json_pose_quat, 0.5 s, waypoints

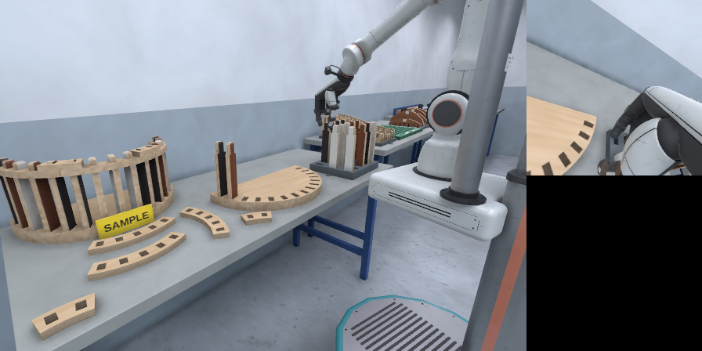R 554 32 245, 1 1 -100, 100 -9 1, 24, tips 21 35 177, 22 98 178, 9 61 105, -14 57 94, -30 55 84. Base. Camera -341 849 402, 83 -47 -31, -50 -87 -2
{"arm": {"position": [0.554, 0.032, 0.245], "rotation": [0.000, -0.739, -0.673, -0.005], "gripper": 0.024, "thumb": [0.021, 0.035, 0.177], "index": [0.022, 0.098, 0.178], "middle": [0.009, 0.061, 0.105], "ring": [-0.014, 0.057, 0.094], "little": [-0.030, 0.055, 0.084]}, "base": [0.000, 0.000, 0.000]}

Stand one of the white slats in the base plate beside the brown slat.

{"arm": {"position": [0.555, -0.142, 0.244], "rotation": [-0.005, -0.610, -0.792, -0.005], "thumb": [0.021, 0.034, 0.177], "index": [0.021, 0.098, 0.178], "middle": [0.009, 0.062, 0.105]}}
